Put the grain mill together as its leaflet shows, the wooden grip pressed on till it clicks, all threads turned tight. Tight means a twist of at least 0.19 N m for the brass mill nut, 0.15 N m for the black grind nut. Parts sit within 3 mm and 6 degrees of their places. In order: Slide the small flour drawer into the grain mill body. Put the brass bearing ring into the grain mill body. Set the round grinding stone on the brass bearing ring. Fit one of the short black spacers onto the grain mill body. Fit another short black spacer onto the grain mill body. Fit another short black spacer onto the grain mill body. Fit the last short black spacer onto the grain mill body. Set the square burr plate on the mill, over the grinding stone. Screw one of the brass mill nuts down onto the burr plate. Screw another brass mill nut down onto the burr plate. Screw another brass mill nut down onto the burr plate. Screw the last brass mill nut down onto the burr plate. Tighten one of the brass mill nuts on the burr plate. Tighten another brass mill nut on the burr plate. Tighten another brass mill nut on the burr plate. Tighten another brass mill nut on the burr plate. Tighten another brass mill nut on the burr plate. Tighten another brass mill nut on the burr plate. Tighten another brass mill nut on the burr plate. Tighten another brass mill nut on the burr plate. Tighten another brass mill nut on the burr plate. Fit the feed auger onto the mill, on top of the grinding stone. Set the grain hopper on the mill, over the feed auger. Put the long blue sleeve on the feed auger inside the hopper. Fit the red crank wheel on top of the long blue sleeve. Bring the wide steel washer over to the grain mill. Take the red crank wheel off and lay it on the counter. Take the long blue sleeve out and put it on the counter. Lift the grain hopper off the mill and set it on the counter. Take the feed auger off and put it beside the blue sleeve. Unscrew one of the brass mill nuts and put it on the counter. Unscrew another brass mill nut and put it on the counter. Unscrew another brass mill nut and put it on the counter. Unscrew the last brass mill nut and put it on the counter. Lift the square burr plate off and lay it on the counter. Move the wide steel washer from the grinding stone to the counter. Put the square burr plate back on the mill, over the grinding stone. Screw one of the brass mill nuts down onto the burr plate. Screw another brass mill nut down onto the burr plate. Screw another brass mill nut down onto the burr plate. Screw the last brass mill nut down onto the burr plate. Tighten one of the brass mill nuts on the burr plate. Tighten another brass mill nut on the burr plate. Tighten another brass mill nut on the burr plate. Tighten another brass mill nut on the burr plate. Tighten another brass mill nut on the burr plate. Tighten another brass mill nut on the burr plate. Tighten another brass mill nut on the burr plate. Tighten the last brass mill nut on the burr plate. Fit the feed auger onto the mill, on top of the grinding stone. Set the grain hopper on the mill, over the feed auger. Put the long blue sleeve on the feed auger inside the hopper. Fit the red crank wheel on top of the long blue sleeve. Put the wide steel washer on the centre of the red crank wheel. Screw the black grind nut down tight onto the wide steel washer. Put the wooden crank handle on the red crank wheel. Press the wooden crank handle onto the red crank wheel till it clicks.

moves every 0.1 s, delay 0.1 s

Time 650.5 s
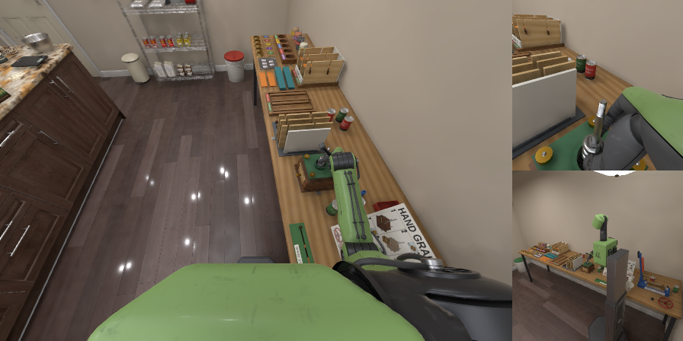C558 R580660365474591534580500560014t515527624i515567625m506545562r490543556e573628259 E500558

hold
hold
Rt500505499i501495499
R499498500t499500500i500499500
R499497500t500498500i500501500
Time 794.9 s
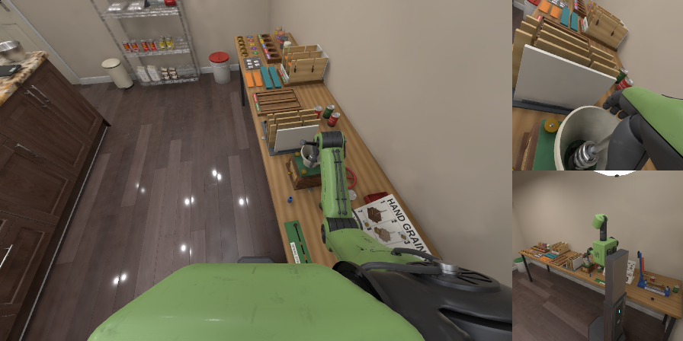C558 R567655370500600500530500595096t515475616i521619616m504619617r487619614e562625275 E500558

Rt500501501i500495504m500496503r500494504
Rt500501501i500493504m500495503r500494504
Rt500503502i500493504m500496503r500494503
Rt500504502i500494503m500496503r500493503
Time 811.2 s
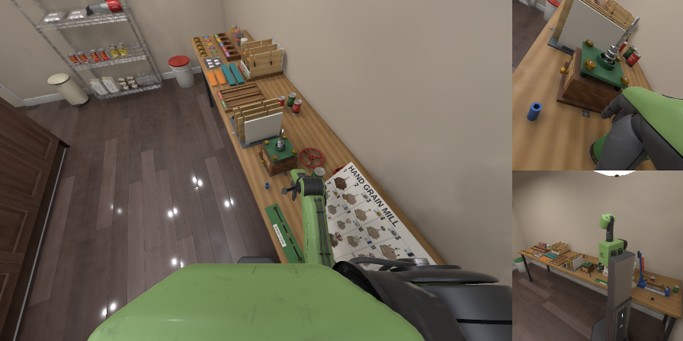C558 R544673337500600500502500600072t515488623i515606624m506544574r490540567e548636240 E500558

R497493533502509507500t500518502i500488502
R496489546503512510500i500489501
R496487549503513510500t500512500i500488500
R496483550504513511500t500511500i500489500
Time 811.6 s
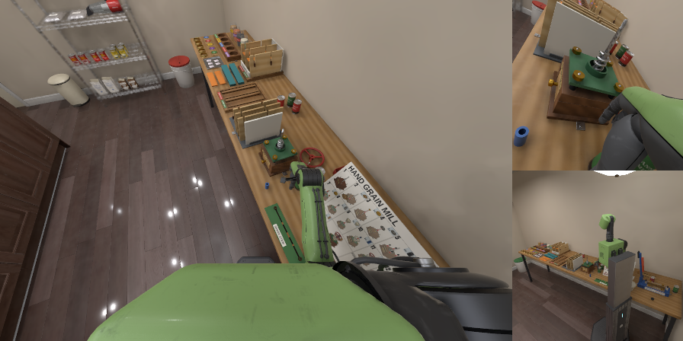C558 R542671349492600503513498599051t516503625i515594626m506544574r490540567e548635251 E500558

R495480549504513511500t500506500i500488500
R496477547504512511500t500505500i500490500
R496476546503512511500i500496500
R496475544503512511500i500497500
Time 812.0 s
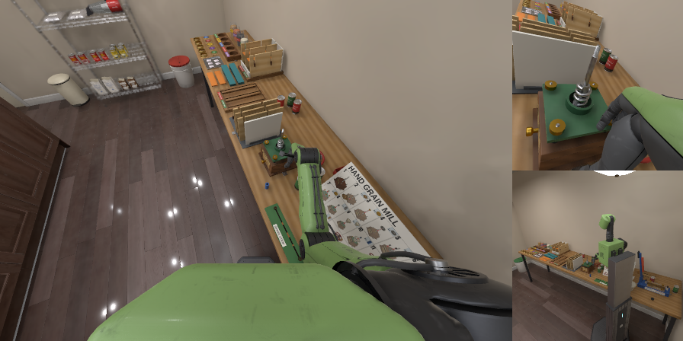C558 R539661372475596511533497594034t515513625i515579626m506544574r490540567e546628273 E500558

R497475540503511510500t500502500
R498478532503509508500t500502500i500495500r500500499
R498482524502506506500t500512498i501486498m500500498r500500497
R499490513501504503500t500504499i500496499m501500500r500500499
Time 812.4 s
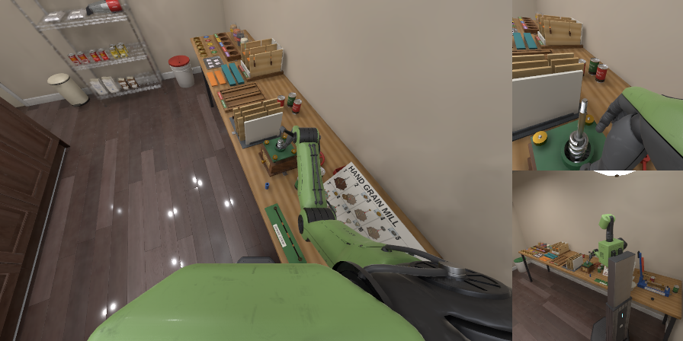C558 R537652388465592519547500588029t515516625i515576626m506544574r490540566e546621285 E500558

R500496504501501501500t500499500i500504500m500500501r500500501
Ri499508501
hold
R500500500
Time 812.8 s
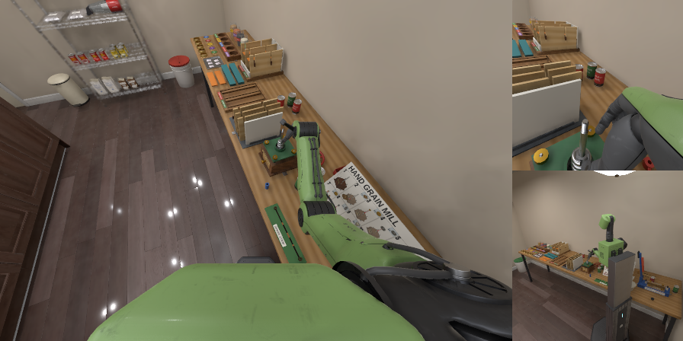C558 R537650390463591520548500587027t515518624i515576625m506544574r490540566e546621286 E500558

hold
R500502500
R500506500
R500507499
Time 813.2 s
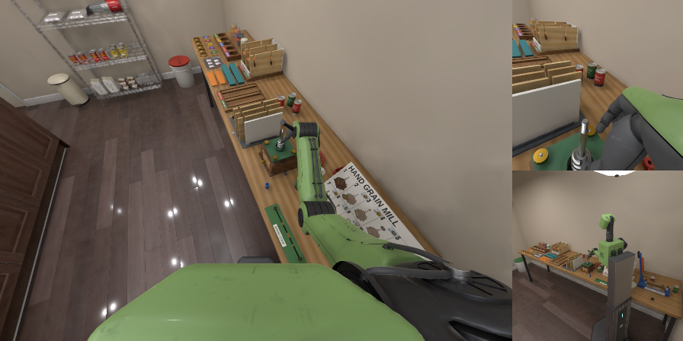C558 R537650390463591520548500588028t515517624i515577625m506544575r490540566e546621285 E500558

hold
R500501500
hold
R500500500
R496505502
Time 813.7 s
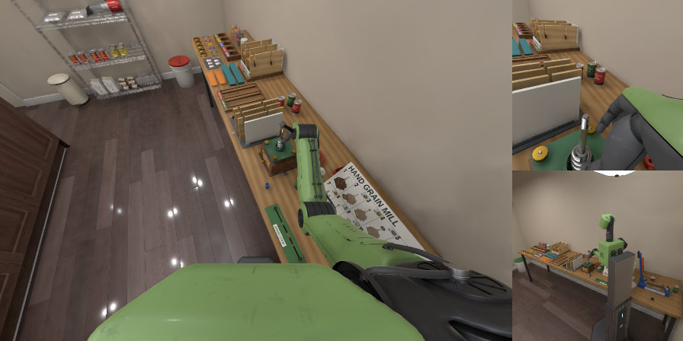C558 R537652390463591520548500588028t515517624i515577625m506544575r490540566e546621285 E500558

R490513506500498501500
R488518507
R493519504500498500500
R498515501
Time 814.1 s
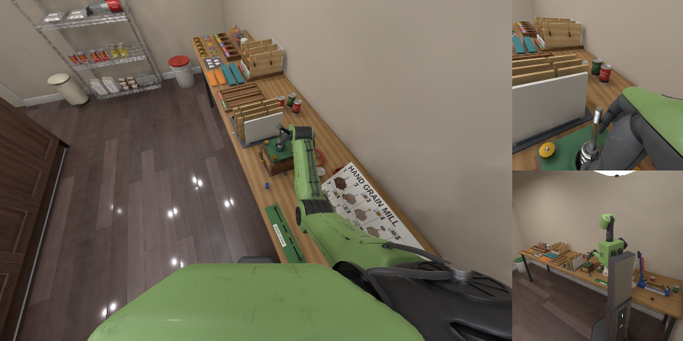C558 R534658392462590519547500588028t515517624i515577625m506544575r490540566e544620286 E500558

R500507500
hold
hold
R500500500t500505500i500496500
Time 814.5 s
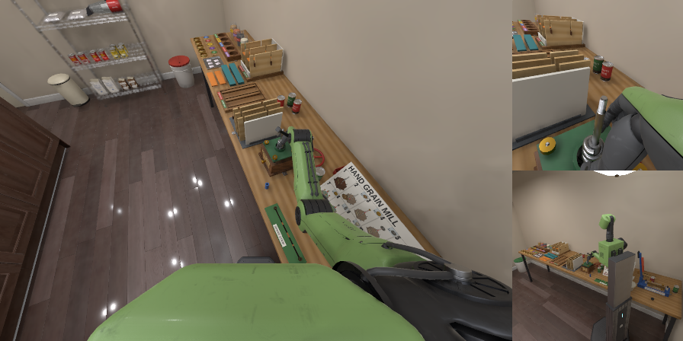C558 R533661392462591519546500589028t515517624i515577625m506544575r490540566e544620287 E500558

Rt500506500i500495500
Ri500495500
Rt500504500i500495500
Rt500504500i500495500
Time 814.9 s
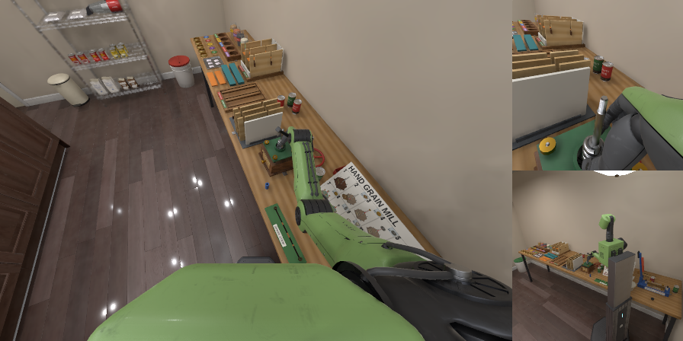C558 R534661392462591519546500589020t515522624i515572625m506544575r490540566e544620287 E500558

Rt500504500i500495500
Rt500504500i500495500
Rt500499500i500494500
Rt500503499i500496499m500500499r500500499
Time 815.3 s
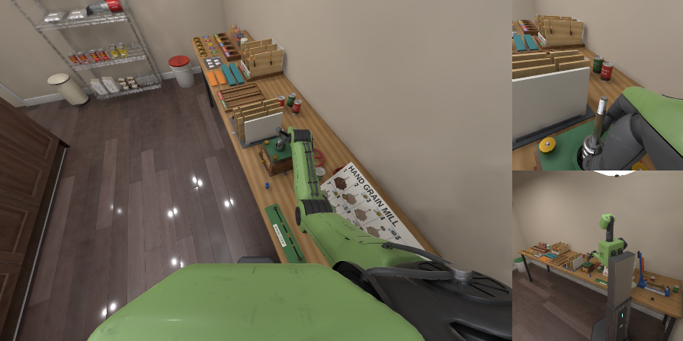C558 R534661392462591519546500589016t515525625i515567626m506544575r490540566e544620287 E500558

Rt500509498i501492498m500500497r500500497
Rt501513497i502490497
Rm500500497r500500497
Rt501513497i501488497m500500497r500500497
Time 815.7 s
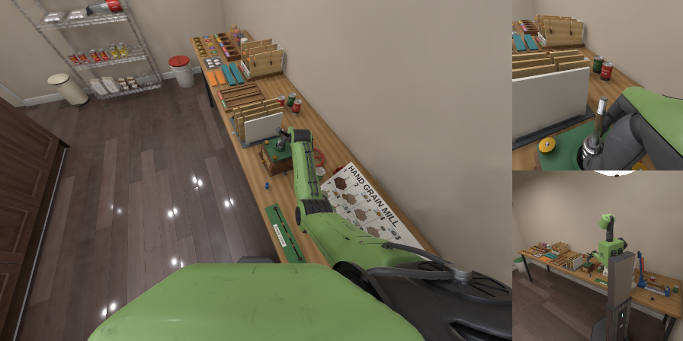C558 R534661392462591519546500589014t515526624i516566626m506544572r490540564e544620287 E500558

Rm500500497r500500497
Rm500500497r500500497
R500499500
R500493500m500500497r500501497
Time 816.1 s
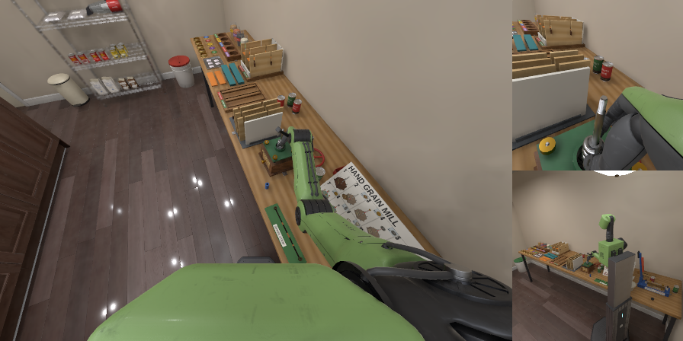C558 R534661392462591519546500589014t515526624i515566626m506544568r490540560e544620287 E500558

R500486500
R500481500m500500497r500501498
R500481500
R500480500m500501498r500501499
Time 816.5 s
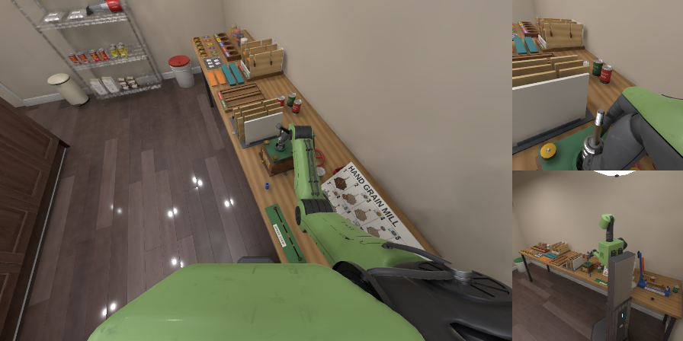C558 R534655392462591519546500589014t515526624i515566626m506544565r490541557e544620287 E500558

R500481500
R500481500
R500481500
R500481500
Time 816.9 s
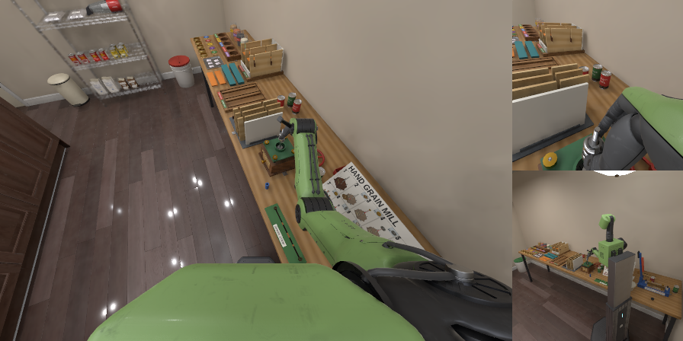C558 R534647392462591519546500589014t515526624i515566626m506545564r490542556e544619288 E500558

R500481500
R500481500
R500481500
R500481499
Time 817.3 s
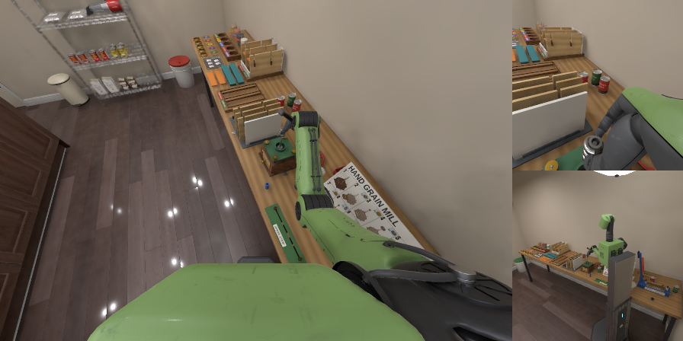C558 R534640392462591519546500589014t515526624i515566626m506545564r490542556e544618289 E500558

R500481499
R499481500
R499481500
R499481500
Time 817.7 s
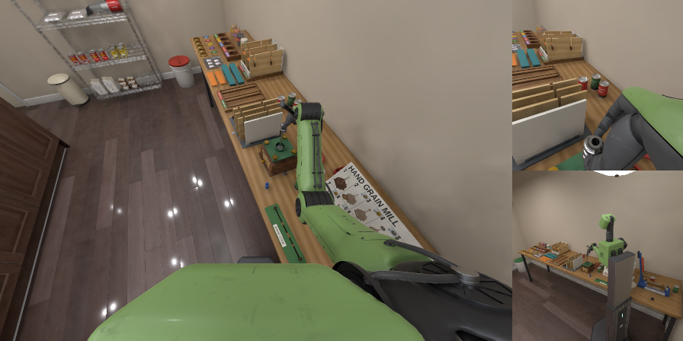C558 R534632392462591519546500589014t515526624i515566626m506545564r490542556e544616291 E500558

R500482500
R500488500
hold
hold
